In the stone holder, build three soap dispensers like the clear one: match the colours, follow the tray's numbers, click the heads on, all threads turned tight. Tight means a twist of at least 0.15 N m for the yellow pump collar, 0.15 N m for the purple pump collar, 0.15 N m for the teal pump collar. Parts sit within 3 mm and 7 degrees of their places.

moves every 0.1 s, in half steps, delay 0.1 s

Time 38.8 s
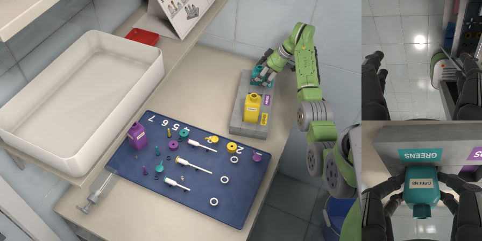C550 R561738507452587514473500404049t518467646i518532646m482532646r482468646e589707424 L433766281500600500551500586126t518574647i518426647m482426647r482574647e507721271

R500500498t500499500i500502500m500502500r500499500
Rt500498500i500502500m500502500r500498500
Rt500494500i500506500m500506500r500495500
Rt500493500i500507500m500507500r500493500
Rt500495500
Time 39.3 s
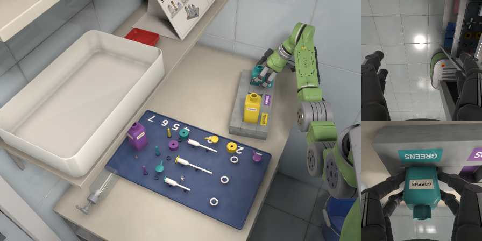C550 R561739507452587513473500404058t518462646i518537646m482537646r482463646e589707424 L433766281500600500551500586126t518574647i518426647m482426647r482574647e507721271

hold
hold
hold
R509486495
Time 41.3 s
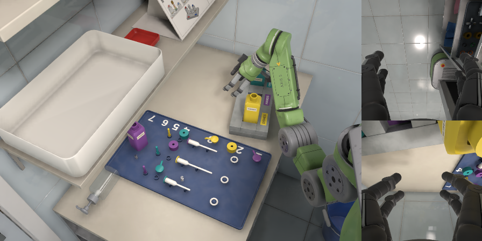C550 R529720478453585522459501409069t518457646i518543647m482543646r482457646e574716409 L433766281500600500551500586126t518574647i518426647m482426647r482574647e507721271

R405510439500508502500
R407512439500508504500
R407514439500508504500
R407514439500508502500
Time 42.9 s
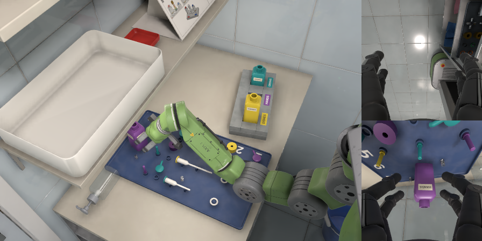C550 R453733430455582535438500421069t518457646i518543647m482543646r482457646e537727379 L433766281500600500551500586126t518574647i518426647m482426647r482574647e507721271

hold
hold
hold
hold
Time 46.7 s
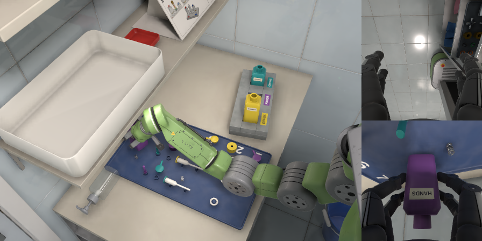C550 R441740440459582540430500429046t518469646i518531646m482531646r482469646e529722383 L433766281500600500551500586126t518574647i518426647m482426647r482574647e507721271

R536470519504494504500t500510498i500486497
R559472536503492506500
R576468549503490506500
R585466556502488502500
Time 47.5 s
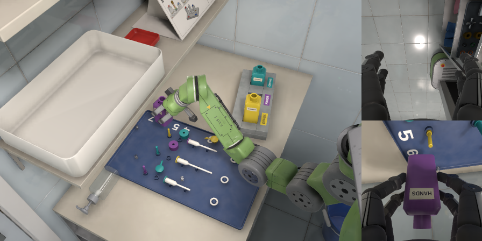C550 R471727459450579535441499419046t518469646i518531646m482531646r482469646e545725394 L433766281500600500550500586126t518574647i518426647m482426647r482574647e507721271

R600480545498488498500
R603482542498488496500
R603482542498488496500
R603486540496488498500
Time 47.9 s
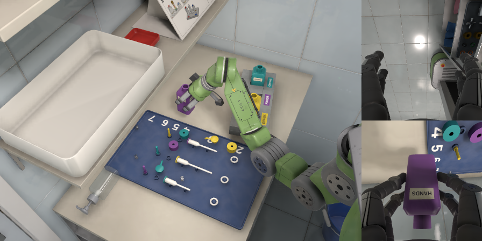C550 R490723467449580530448499415046t518469646i518531646m482531646r482469646e553724399 L433766281500600500550500586126t518574647i518426647m482426647r482574647e507721271

R603486540496488498500
R603484538498488496500
R603486538498488496500
R605490536498488498500
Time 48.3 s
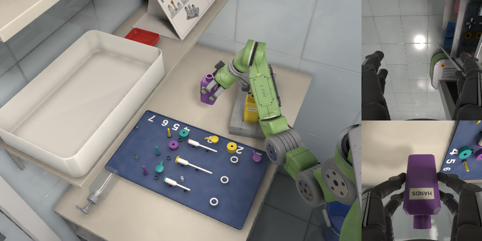C550 R512720475448582524456498410046t518469646i518531646m482531646r482469646e564721406 L433766281500600500550500586126t518574647i518426647m482426647r482574647e507721271

R605492534500488500500
R606494530500488498500
R606498522500488498500
R606508510500488498500
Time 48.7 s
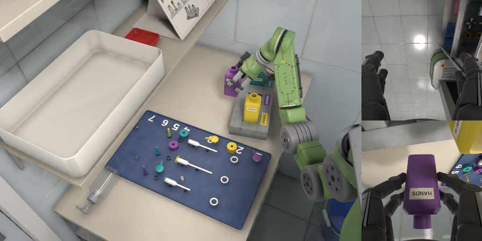C550 R534719483446582519465498407046t518469646i518531646m482531646r482469646e576717412 L433766281500600500550500586126t518574647i518426647m482426647r482574647e507721271

R605518498502490500500
R598522487502490500500
R584524482502492498500
R560518483502494498500
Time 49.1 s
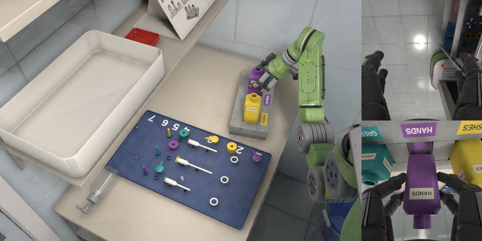C550 R556723482445582515472499404046t518469646i518531646m482531646r482469646e588716410 L433766281500600500551500586126t518574647i518426647m482426647r482574647e507721271

R537510489
R517504493500498500500
hold
R500498498
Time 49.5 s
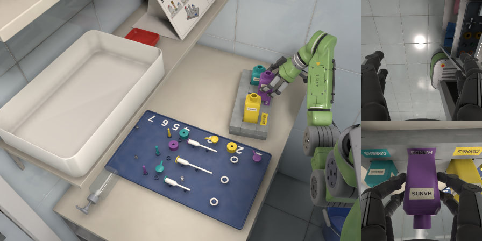C550 R563726480444582515474500403046t518469646i518531646m482531646r482469646e592717407 L433766281500600500550500586126t518574647i518426647m482426647r482574647e507721271

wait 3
R498498496
R499498494
hold
hold
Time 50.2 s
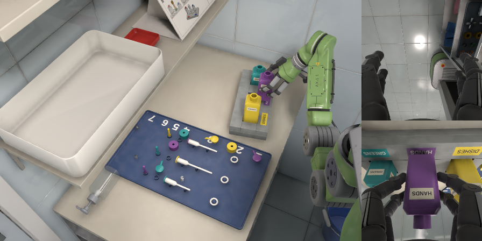C550 R563726480445582515474500403046t518469646i518531646m482531646r482469646e592717407 L433766281500600500551500586126t518574647i518426647m482426647r482574647e507721271

hold
R492500501502498504500
R482504504503498508500
R473508506505498512500
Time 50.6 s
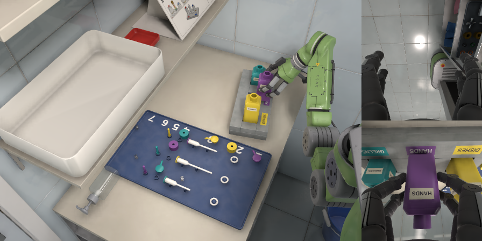C550 R561726481443581515475500403046t518469646i518531646m482531646r482469646e592718407 L433766281500600500551500586126t518574647i518426647m482426647r482574647e507721271

R469510505505498514500
R480514504503498510500
R492516499
R500512496500500500500
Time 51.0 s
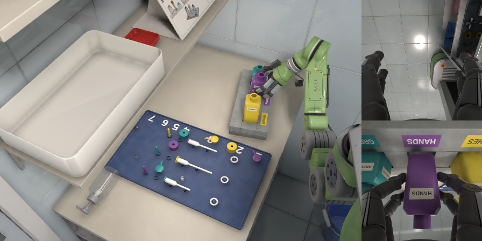C550 R556729482437576515476500403046t518469646i518531646m482531646r482469646e591723408 L433766281500600500551500586126t518574647i518426647m482426647r482574647e507721271

R504506496500500496500
R500504498499500492500
R496504500497500488500
R498502500
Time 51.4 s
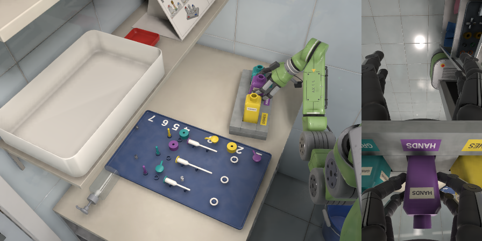C550 R555731482439578515476500403046t518469646i518532646m482531646r482469646e590724408 L433766281500600500550500586126t518574647i518426647m482426647r482574647e507721271

R500500498
Rt500509498i500487497m500487497r500513497
hold
R502500498500500498500
R498508498498500496500
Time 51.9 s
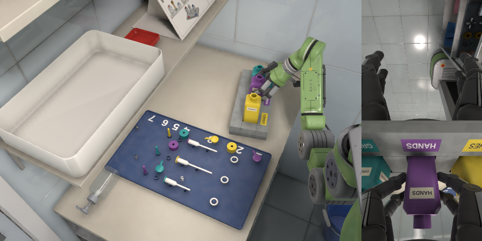C550 R555732482441580514476500403047t518469646i518532646m482531646r482469646e589723408 L433766281500600500550500586126t518574647i518426647m482426647r482574647e507721271

R496516500499500494500
R498522500499500494500t500510498i500486497m500486497r500514497
R500520498t500507498i500489498m500489498r500511498
R500512496t500502500i500496500m500496500r500504500
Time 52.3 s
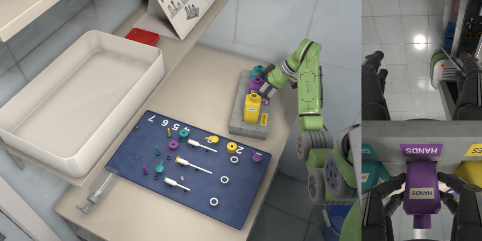C550 R555736482444582514476500403047t518469646i518532646m482531646r482469646e588723408 L433766281500600500551500586126t518574647i518426647m482426647r482574647e507721271

Rt500499500i500501500m500501500r500499500
R502498498t500499500i500501500m500501500r500499500
Rt500499500i500502500m500502500r500499500
Rt500498500i500502500m500502500r500498500
Rt500494500i500505500m500505500r500495500
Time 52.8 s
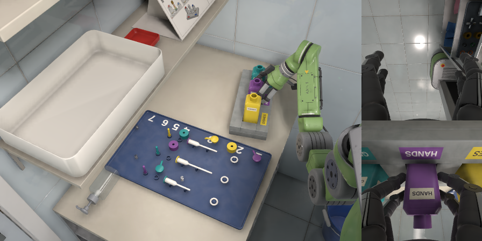C550 R555737482444582514476500403052t518467647i518534647m482534647r482466647e588724407 L433766281500600500551500586126t518574647i518426647m482426647r482574647e507721271

Rt500492500i500507500m500507500r500492500
Rt500494500i500505500r500494500
Ri500503500
hold
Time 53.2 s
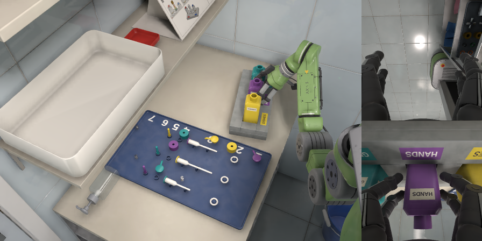C550 R555737482444582514476500403064t518460647i518540647m482540647r482460647e588724407 L433766281500600500551500586126t518574647i518426647m482426647r482574647e507721271

hold
R506490497
R514480495
R525462490
R533448489
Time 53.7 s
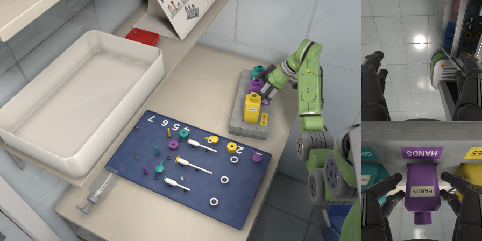C550 R556735482444582514476500403066t518459647i518541647m482541647r482459647e589723408 L433766281500600500551500586126t518574647i518426647m482426647r482574647e507721271

R535448489
R533458489
R531478487
R532496485
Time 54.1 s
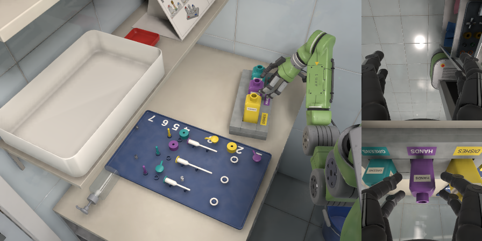C550 R563725480444582514476500403066t518459647i518541647m482541647r482459647e592716408 L433766281500600500550500586126t518574647i518426647m482426647r482574647e507721271

R534518481
R536532479
R530530483
R517520488
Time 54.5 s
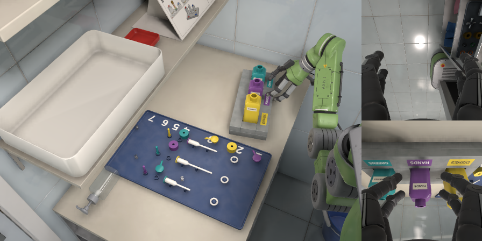C550 R570728477444582514476500403066t518459647i518541647m482541647r482459647e595717404 L433766281500600500551500586126t518574647i518426647m482426647r482574647e507721271

R509510493
hold
hold
hold
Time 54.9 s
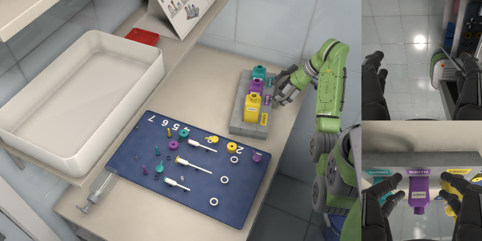C550 R572731476444582514476500403066t518459647i518541647m482541647r482459647e596719402 L433766281500600500551500586126t518574647i518426647m482426647r482574647e507721271

R500494498 L500496498
R500486498 L500486498
R500472498e500470498 L500474498e500474500
R500460496e500456498 L502462498e500458500
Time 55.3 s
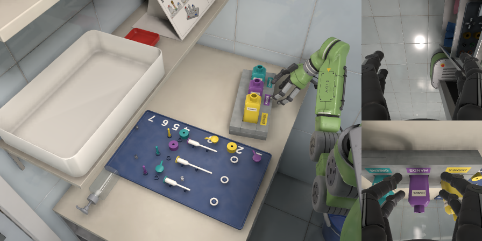C550 R572729476444582514476500403066t518459647i518541647m482541647r482459647e596718402 L433764281500600500551500586126t518574647i518426647m482426647r482574647e507720271

R502448496e500450500 L502450496e500450500
R502446496e500448502 L502446496e498450500
R500446498e500448502 L500448498e498450500
R500450498e500452502 L500452498e498452500
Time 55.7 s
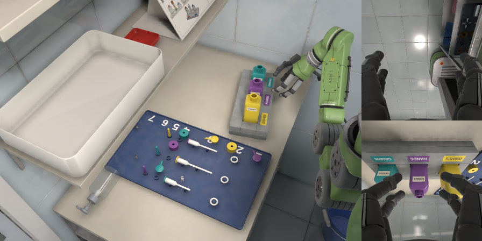C550 R572718476444582514476500403066t518459647i518541647m482541647r482459647e596707402 L433753281500600500551500586126t518574647i518426647m482426647r482574647e507710271

R500452498e500456502 L500456498e498454500
R502452498e500456500 L500454498e498454500
R502454496e500456500 L500456498e500456500
R500454496e500456500 L500454498e500456500
